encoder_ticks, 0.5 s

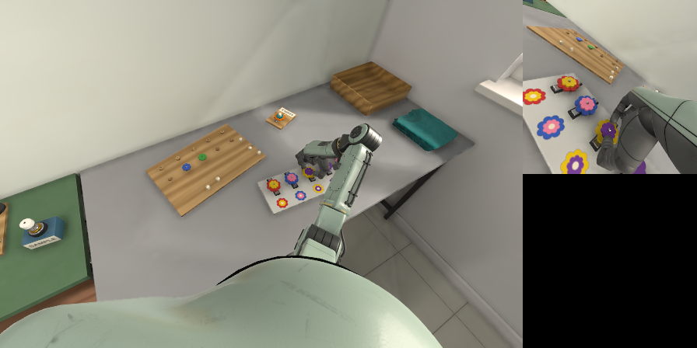R joints 5 32 81 38 -104 -61, 656 79 27, -10 2 -99, 35 94 -1, 17, tips 22 31 129, 23 80 131, 8 53 78, -13 50 70. Torso joints 570. Base. Head 24 54. Camera 97 30 741, 54 24 -81, 41 -91 0
2103,2411,2965,2475,869,1359,17,22,31,129,23,80,131,8,53,78,-13,50,70,570,0,0,2048,2322,2663

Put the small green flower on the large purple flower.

2103,2415,2975,2478,858,1368,17,22,30,129,23,81,130,8,53,89,-13,49,78,570,0,0,2048,2321,2663
